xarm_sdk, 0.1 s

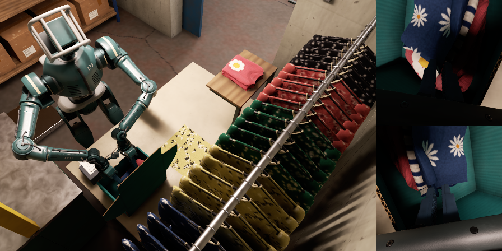R 574 -151 90, 49 17 -86, 86 10 50, 10. L 556 -33 88, 50 -4 -86, -86 -11 -50, 10. Base. Camera 1206 -268 1501, -39 38 -84, 67 74 3
right.set_servo_cartesian([573.5, -151.3, 90.3, 149.5, -5.7, 99.7])
right.set_gripper_position(78)
left.set_servo_cartesian([555.9, -32.8, 87.7, -149.9, -5.0, -85.9])
left.set_gripper_position(80)
base.move(0.0, 0.0, 0.0)

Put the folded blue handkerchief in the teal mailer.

right.set_servo_cartesian([564.0, -155.4, 109.3, 150.8, -5.4, 99.1])
right.set_gripper_position(126)
left.set_servo_cartesian([547.0, -31.7, 108.6, -151.3, -5.3, -85.8])
left.set_gripper_position(120)
base.move(0.0, 0.1, 0.0)
